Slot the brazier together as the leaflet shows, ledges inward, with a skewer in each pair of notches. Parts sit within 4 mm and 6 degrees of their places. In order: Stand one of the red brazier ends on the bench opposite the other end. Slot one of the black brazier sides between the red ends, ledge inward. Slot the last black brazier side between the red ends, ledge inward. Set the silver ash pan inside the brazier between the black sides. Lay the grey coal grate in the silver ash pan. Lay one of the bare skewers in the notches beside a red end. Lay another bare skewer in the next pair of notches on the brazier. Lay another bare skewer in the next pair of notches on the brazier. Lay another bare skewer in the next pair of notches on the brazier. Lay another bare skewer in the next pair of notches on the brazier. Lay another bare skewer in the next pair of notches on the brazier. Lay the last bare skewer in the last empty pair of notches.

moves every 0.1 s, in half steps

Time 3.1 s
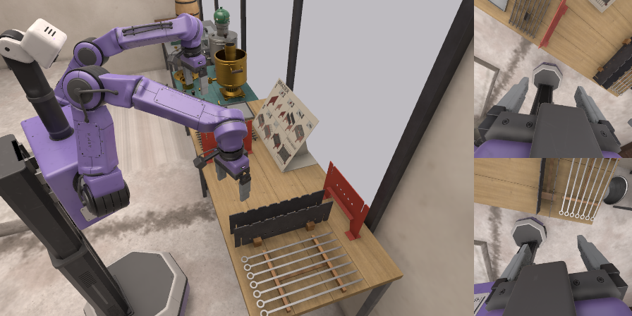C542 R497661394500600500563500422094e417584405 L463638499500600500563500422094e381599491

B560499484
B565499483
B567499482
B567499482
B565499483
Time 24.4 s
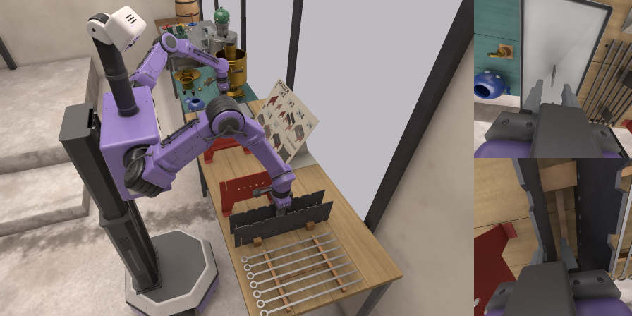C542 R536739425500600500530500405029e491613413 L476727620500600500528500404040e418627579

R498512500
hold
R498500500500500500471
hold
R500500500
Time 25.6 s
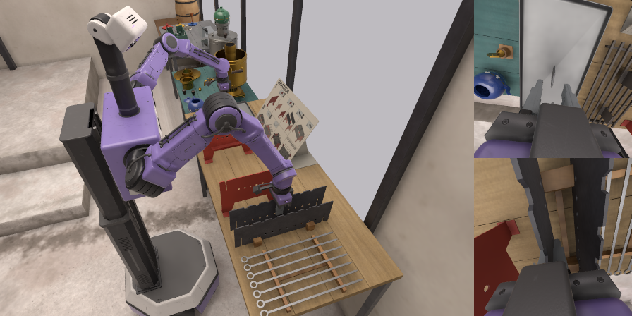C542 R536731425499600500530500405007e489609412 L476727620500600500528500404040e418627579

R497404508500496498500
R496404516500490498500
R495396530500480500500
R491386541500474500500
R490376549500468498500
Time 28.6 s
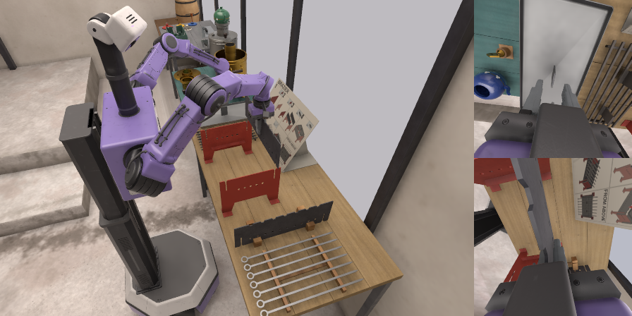C542 R521688495500600500595500530007e478605429 L476727620500600500528500404040e418627579

hold
hold
hold
hold
R496492498
hold
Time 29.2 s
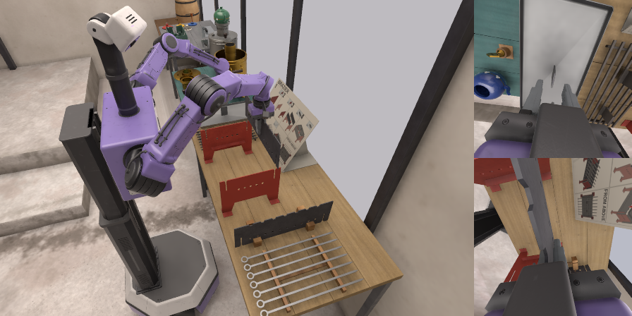C542 R521688495500600500595500530007e477605429 L476727620500600500528500404040e418627579

hold
R498492498
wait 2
R498506500
R498522500
R498530500
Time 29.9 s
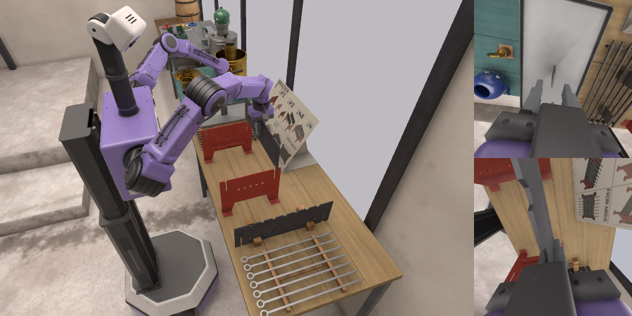C542 R521692495500600500595501530007e478606429 L476727620500600500528500404040e418627579

R498528500
R498522500
R496518500
R496516498
R498514498
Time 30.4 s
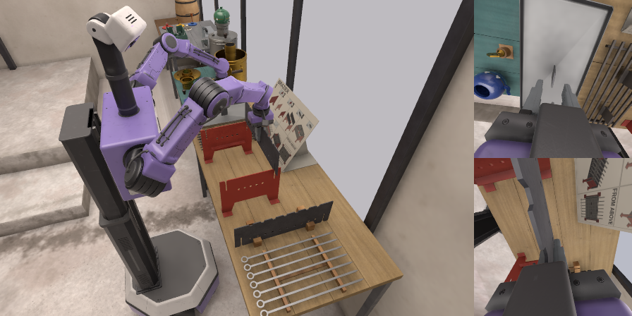C542 R521698495500600500595500530007e479608430 L476727620500600500528500404040e418627579

R498518498
R500520498
R500524496
R501526494
R498524498
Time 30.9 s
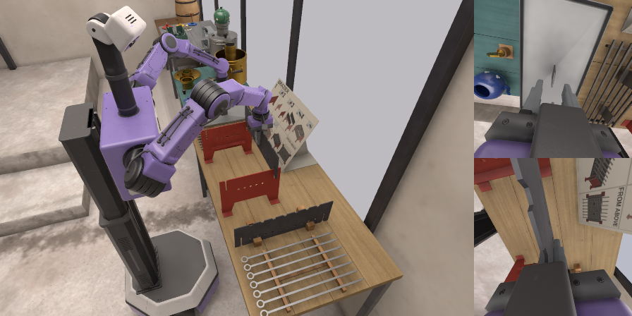C542 R521703495500600500595500530007e480610432 L476727620500600500528500404040e418627579

R498520498
R498512498
hold
hold
hold
R498502498
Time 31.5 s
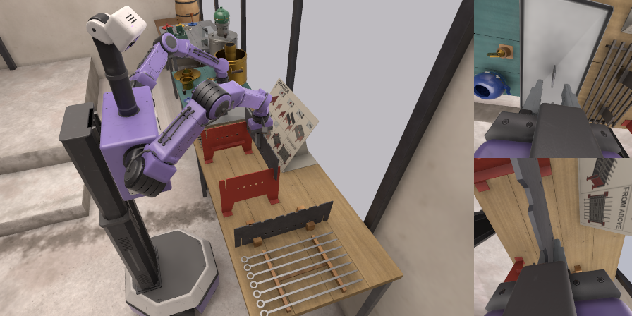C542 R521706495500600500595500530007e481612433 L476727620500600500528500404040e418627579

R498508498
R498514498
R498516496
R498518498
R498522498
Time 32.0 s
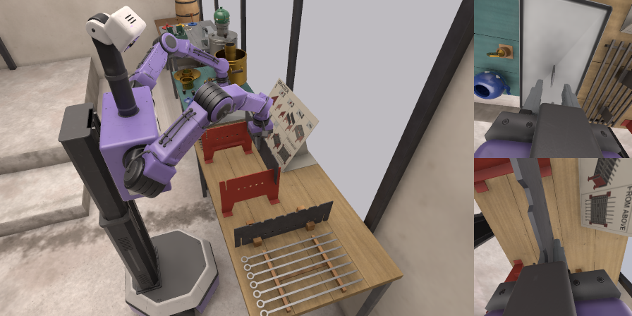C542 R521709495499600503595500530007e482613432 L476727619500600500528500404040e418627579

R498530500
R498542504e512528516
R495550506e514534520 L499504506
R497556506
R497540506 L500502502
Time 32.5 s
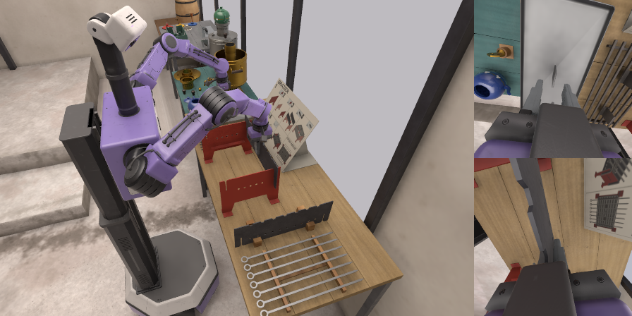C542 R521718496500600499595501530007e484618434 L476728620500600500528500404040e418627579

R498530498 L500496496
R501518494
hold
hold
R500500498
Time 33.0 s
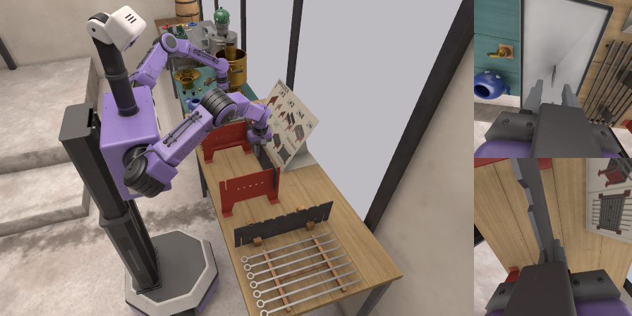C542 R521721495500600499595500530007e485620435 L476727620500600500528500404040e418627579

hold
hold
R500492498
R500484498
R500474498
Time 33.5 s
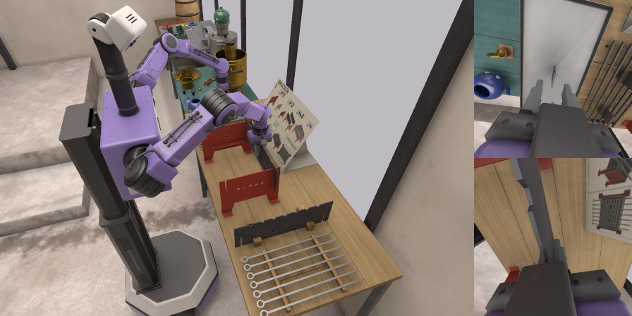C542 R521721495499600500595501530007e485619435 L476728620500600500528500404040e418627579

R500468498 L498498498
hold
hold
R498496498
R498508498
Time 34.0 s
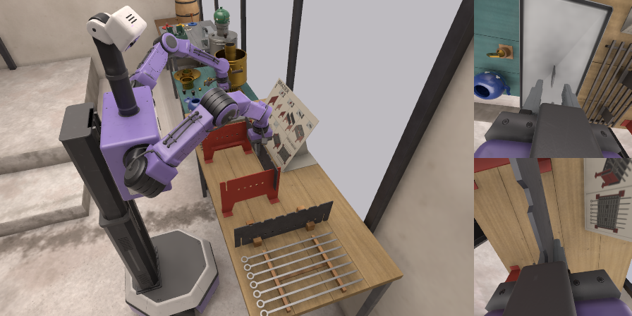C542 R521719495499600501595500530007e485618433 L476727620500600500528500404040e418627579

R498514498
R498516498
hold
hold
R498500498
hold
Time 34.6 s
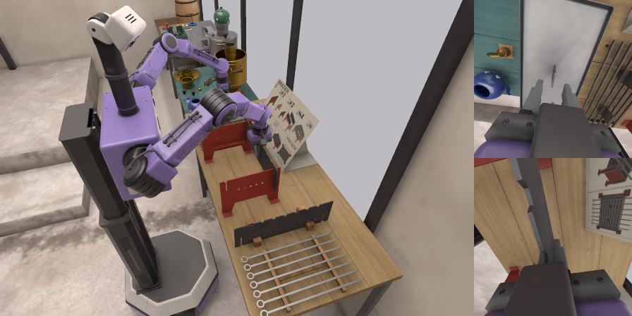C542 R521721495500600499595500530007e485620435 L476727620500600500528500404040e418627579

hold
R498506498502500500523
hold
hold
hold
hold
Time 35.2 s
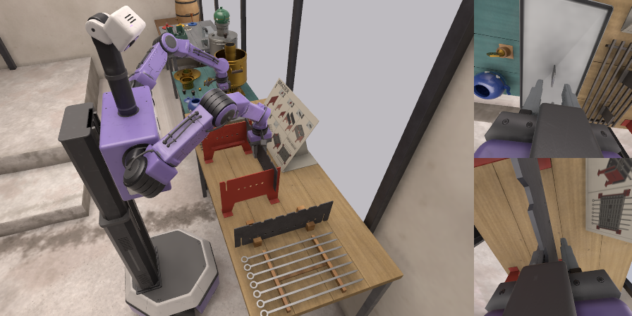C542 R521721495500600500595500530030e485620435 L476727620500600500528500404040e418627579

hold
R498480498
R498456498
R500432498
R498426498
R498422496
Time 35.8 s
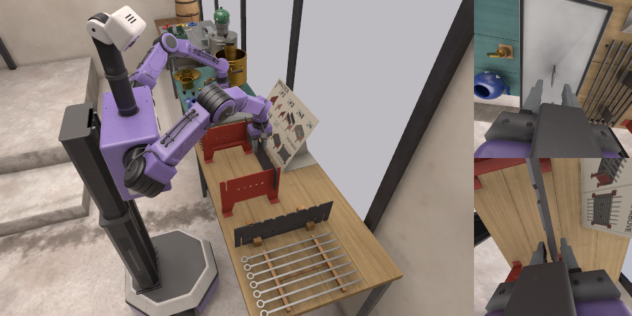C542 R521711495501600500595500530030e483614432 L476727620500600500528500404040e418627579

R501424492
R504428480500506502500
R508436467500512502500
R510450451500524500500
R513464441500534500500
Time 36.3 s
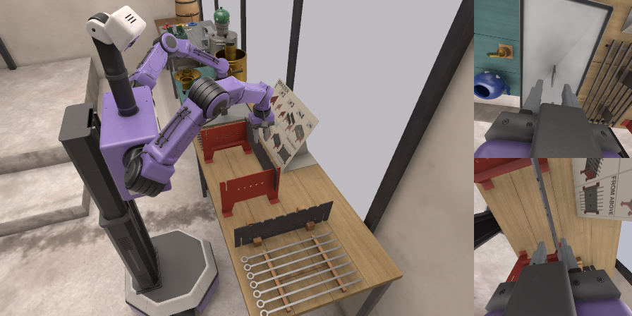C542 R522695489500600500597500523030e480605425 L476727620500600500528500404040e418627579

R514480431498542500500
R519490426500544502500
R519498422500544502500
R520500418500544500500
R520500412498544500500
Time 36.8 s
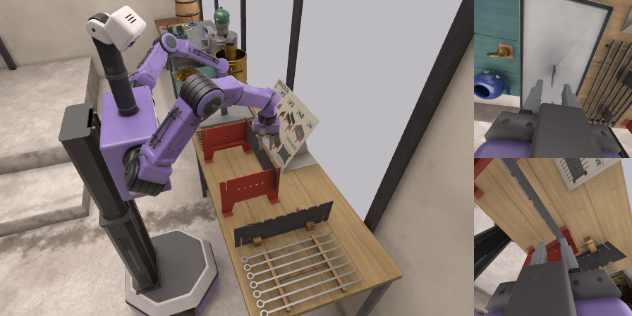C542 R526692472500600500599500488030e477598416 L476727620500600500528500404040e418627579

R521498406498544500500
R521498406500544500500
R520500410500544500500
R517500421500544500500
R516500431498544500500
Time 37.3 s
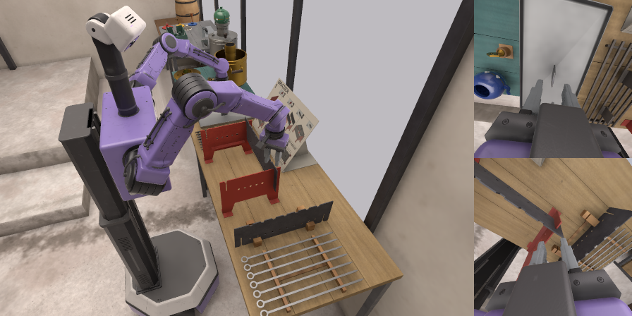C542 R531692451500600501588500453030e474594407 L476727620500600500528500404040e418627579

R513506439498544500500
R513512439500544500500
R516524427500544500500
R520538414500544500500
R523548406500542500500
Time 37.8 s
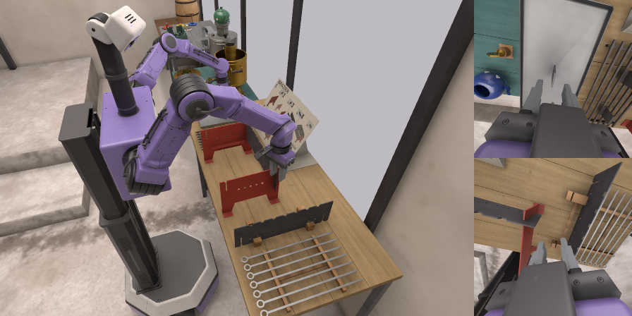C542 R535696434500600500566500425030e473593404 L476727620500600500528500404040e418627579

R523556404500542500500
R521560406500542500500
R520560412498542500500
R516552431498536500500
R511540455498528500500
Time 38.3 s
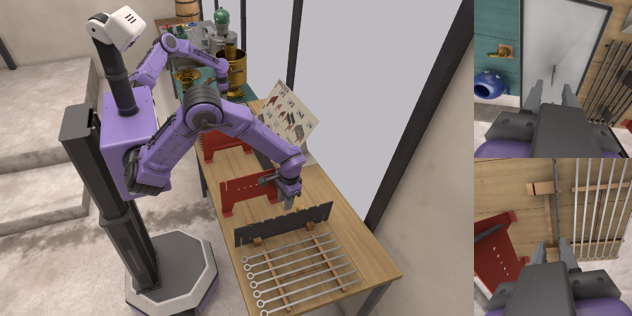C542 R540710414500600500537500407030e480598399 L476727620500600500528500404040e418627579

R505522478500516500500
hold
hold
hold
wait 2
R502500502
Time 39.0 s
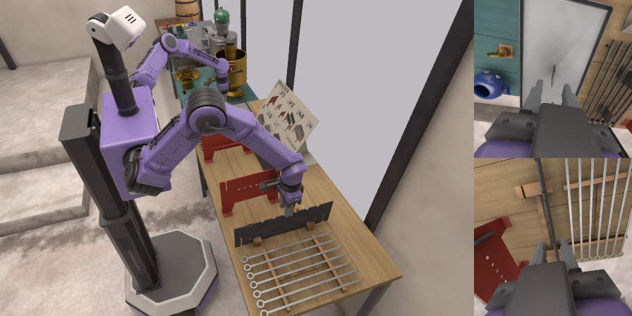C542 R540713411500600500531500405030e482599399 L476727620500600500528500404040e418627579

hold
hold
hold
R498522500
R498544500
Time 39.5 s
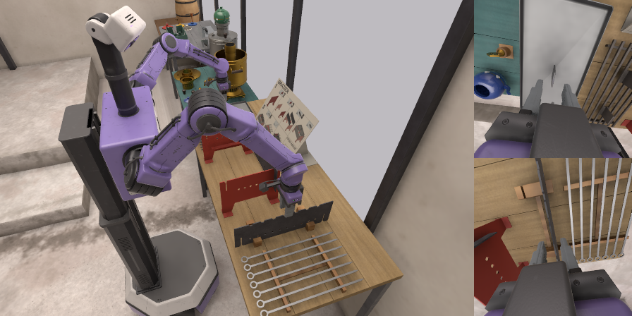C542 R540715411500600500531500405030e482600399 L476727620500600500528500404040e418627579

R500568500
R502580500
R500586498
R500584500
R500572500
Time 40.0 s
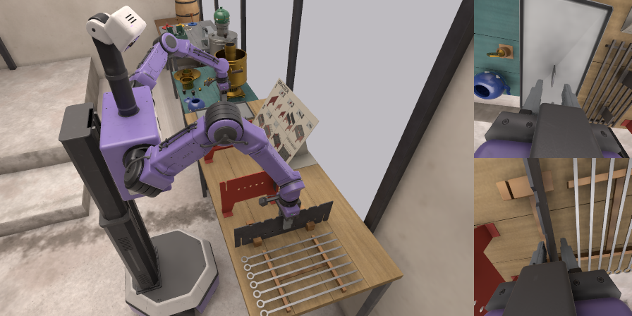C542 R540734411499600500531500405030e491610401 L476727620500600500528500404040e418627579

R500554500
R500530500
R498512500
hold
R498500500500500500470
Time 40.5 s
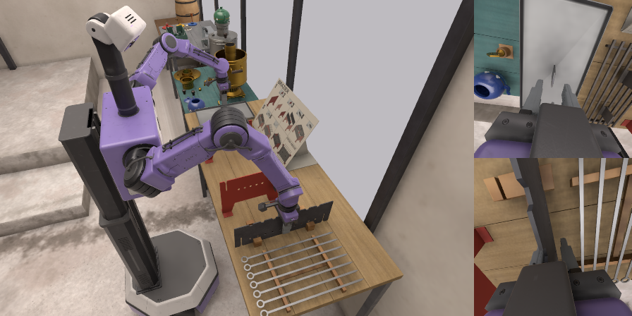C542 R540739411500600500531500405025e494615402 L476727620500600500528500404040e418627579

hold
hold
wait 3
R500474500
R500450500
R500424500
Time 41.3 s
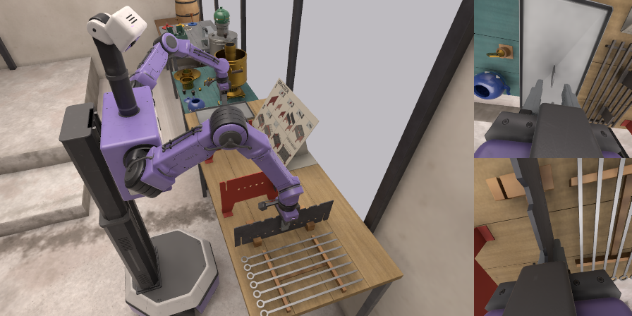C542 R540736411499600500531501405007e493612401 L476727620500600500528500404040e418627579

R496406502
R487402507500494498500
R479402512500490498500
R461400520500480500500
R446392528500474500500
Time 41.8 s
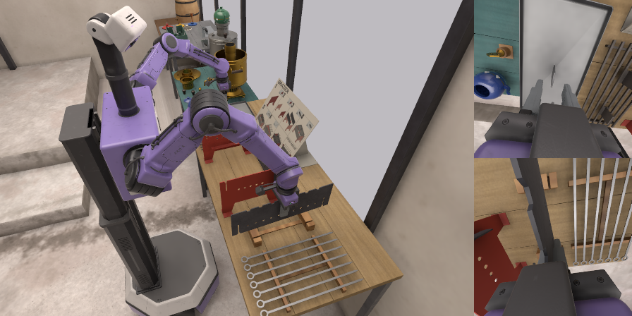C542 R537716413499600500536500407007e481599400 L476727620500600500528500404040e418627579

R436386533500468500500
R431382536500468500500
R433382537500466500500
R437390537500468500500e411460470
R452418531500474500500
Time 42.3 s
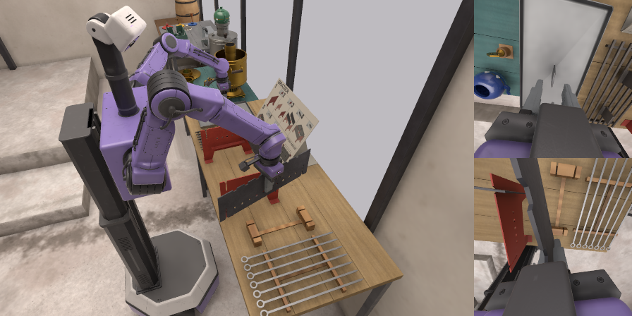C542 R522691421499600499560500420007e460585395 L476727620500600500528500404040e418627579

R461450524502480502500e479498437
R472468517502486502500e525530372
R482470514502488498500e531538371
R487468511502490496500e516530415
R482468514502488496500e504520450
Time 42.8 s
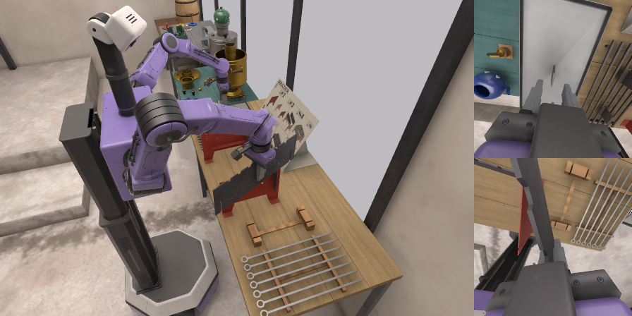C542 R516682424499600500569500428007e460589375 L476727619500600500528500404040e418627579

R462474532500480498500e509522459
R442484548500468498500e517526462
R429492558500458500500e525526473
R428494562502456500500e534528486
R430496566502456500500e542528499
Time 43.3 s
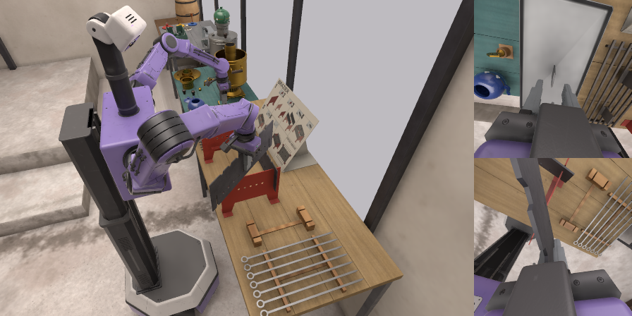C542 R503680435500600499586499448007e464594368 L476727620500600500528500404040e418627579

R434496569502456500500e547526507
R437496573502456500500e545518525
R439498575502458502500
R441500578502458502500
R442500582500456500500
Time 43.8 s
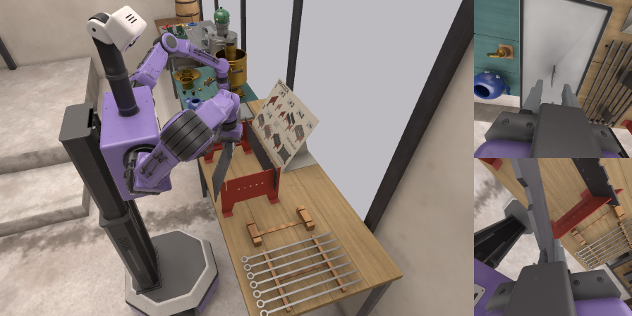C542 R489681452500600499598500482007e474597375 L476727620500600500528500404040e418627579

R444500584500456500500
R446500586502456500500e523500581
R449502589502456502500
R453506589502456502500
R461520576502464500500
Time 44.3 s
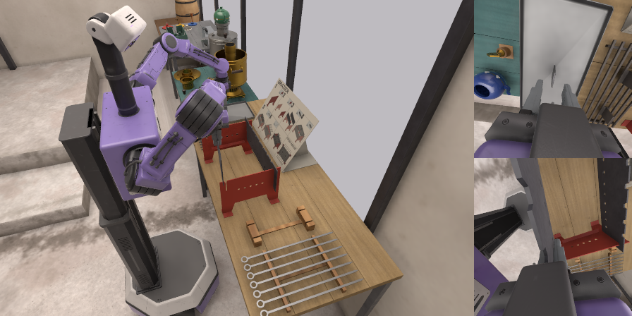C542 R477682472500600499598500519007e479596394 L476727620500600500528500404040e418627579

R471534555502474500500e506508567
R483532528502486500500
R493516509
hold
hold
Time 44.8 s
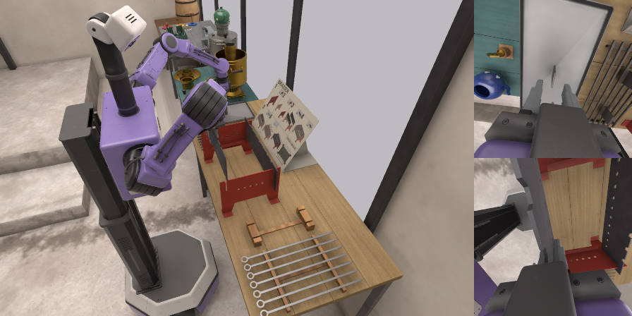C542 R474688479500600500595500530007e480598403 L476727620500600500528500404040e418627579

hold
R498502502498500500500
R498512500
R498522500
R500528498
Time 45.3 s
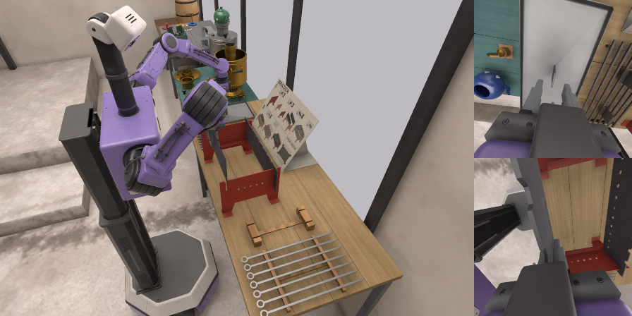C542 R473691480500600499595500530007e480598405 L476727620500600500528500404040e418627579

R500526498
R498520498
R498514500
R498514500
R498514498
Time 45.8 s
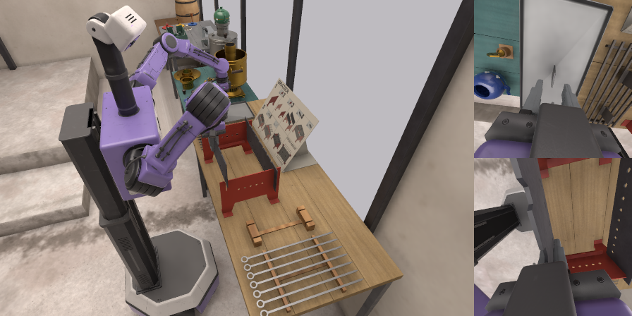C542 R474697480500600499595500530007e482600408 L476727620500600500528500404040e418627579

R498518498
R500520498
R500522500
R500520498
R500520498
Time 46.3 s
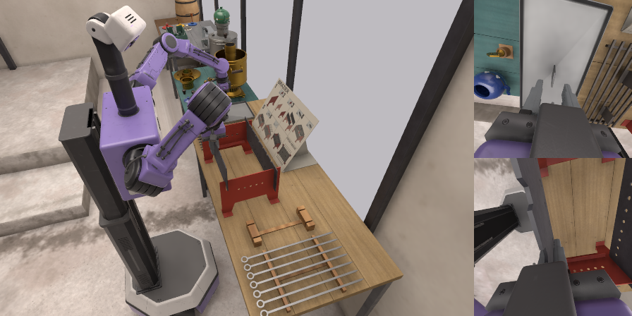C542 R474702480500600499595500530007e482601410 L476727620500600500528500404040e418627579

R498520498
R498516498e507510511
R498508500e505508507
R498502498
hold
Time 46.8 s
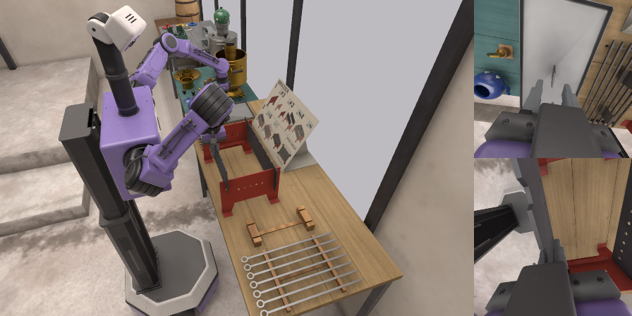C542 R474706480500600500595500530007e484603412 L476727620500600500528500404040e418627579

hold
hold
R498502498
R498508498
R500514498
R500516498
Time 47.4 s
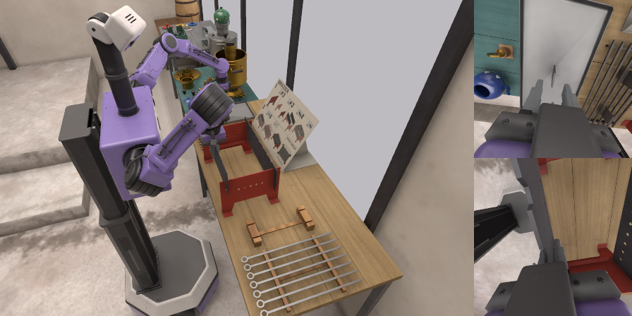C542 R474708479501600499595500530007e484603413 L476727620500600500528500404040e418627579

R500518500
R498524498
R500532498
R500534500
R500544496
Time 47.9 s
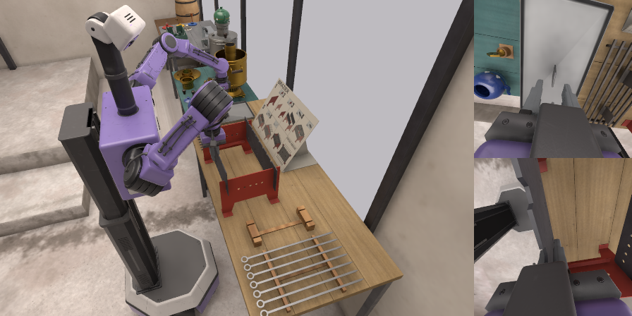C542 R473711480502600496595499530007e483604417 L475727620500600500528500404040e418627579

R501556492
R503568492
R506496499500500500500
hold
R506496499500500500500
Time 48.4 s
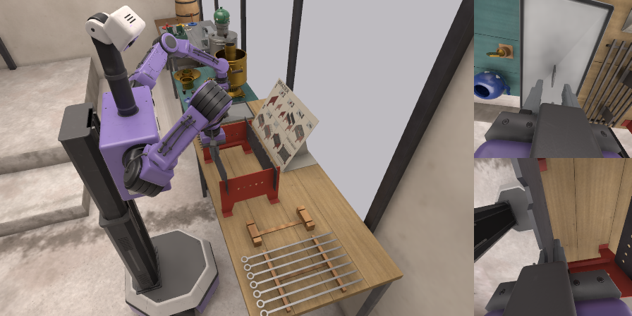C542 R473711480502600496595499530007e483604418 L476728620500600500528500404040e418627579

hold
R504498500
R504494498502500500500
R504488498508500503500
R504482498511500505500
